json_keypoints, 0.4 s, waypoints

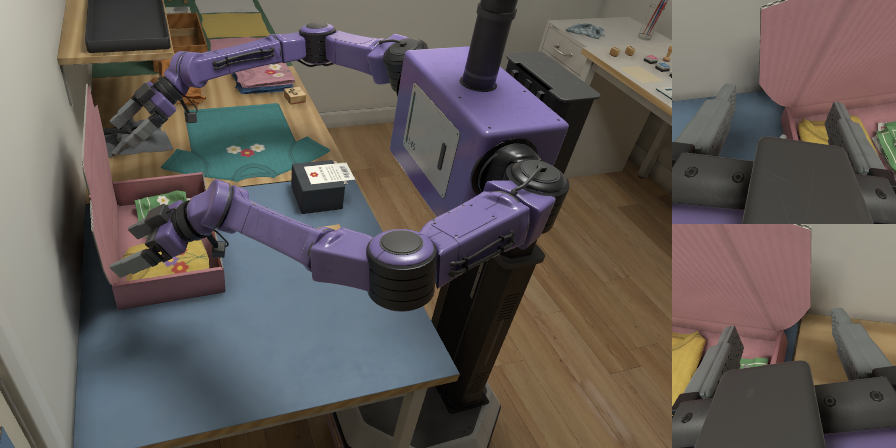R 698 -387 186, 79 24 -56, 29 -96 0, 88. L 706 26 189, 79 -28 -55, -34 -94 0, 89. Base. Camera 632 825 896, -28 -71 -64, -95 31 7
{"right": {"points": [603.0, -415.3, 253.7, 682.6, -334.9, 186.4, 713.8, -438.3, 186.4]}, "left": {"points": [611.1, 59.7, 254.6, 687.2, -25.7, 189.0, 723.9, 77.0, 188.8]}, "base": [0.0, 0.0, 0.000]}

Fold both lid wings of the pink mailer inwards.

{"right": {"points": [606.5, -417.3, 251.7, 686.4, -335.4, 186.6, 719.0, -438.5, 186.7]}, "left": {"points": [617.3, 55.0, 253.5, 693.2, -30.7, 188.5, 730.5, 70.8, 188.1]}}
